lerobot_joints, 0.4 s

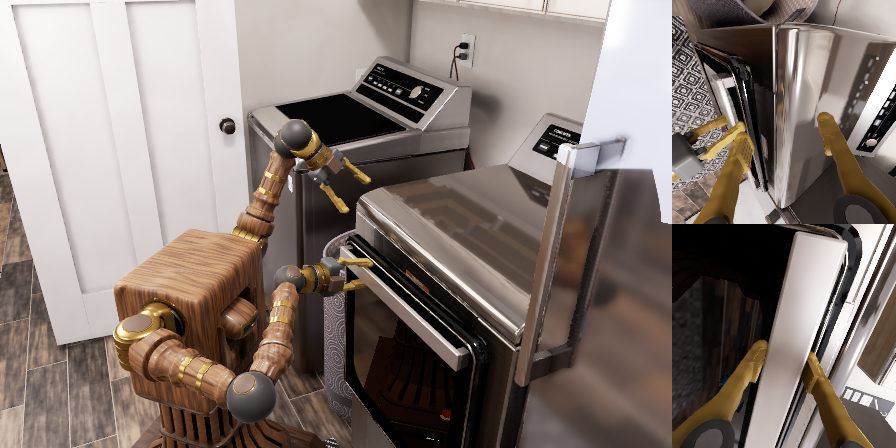R joints 92 19 107 123 -146 -60 157, 415 132 857, 61 76 -21, 14 15 98, 40. L joints 166 31 70 97 112 103 -159, 362 205 1034, 59 30 -75, 33 75 57, 80. Torso joints 35. Camera 755 -989 1582, -31 84 -45, 94 35 0
{"right_j1.pos": 91.9, "right_j2.pos": 18.9, "right_j3.pos": 107.4, "right_j4.pos": 123.0, "right_j5.pos": -145.6, "right_j6.pos": -59.7, "right_j7.pos": 156.9, "right_grip.pos": 40, "left_j1.pos": 165.7, "left_j2.pos": 31.0, "left_j3.pos": 70.4, "left_j4.pos": 97.1, "left_j5.pos": 112.1, "left_j6.pos": 103.2, "left_j7.pos": -159.0, "left_grip.pos": 80, "t1.pos": 35.0}

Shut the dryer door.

{"right_j1.pos": 92.1, "right_j2.pos": 14.1, "right_j3.pos": 106.4, "right_j4.pos": 117.6, "right_j5.pos": -148.6, "right_j6.pos": -62.7, "right_j7.pos": 158.3, "right_grip.pos": 31, "left_j1.pos": 165.5, "left_j2.pos": 31.0, "left_j3.pos": 70.3, "left_j4.pos": 97.0, "left_j5.pos": 112.0, "left_j6.pos": 103.0, "left_j7.pos": -159.1, "left_grip.pos": 80, "t1.pos": 35.1}
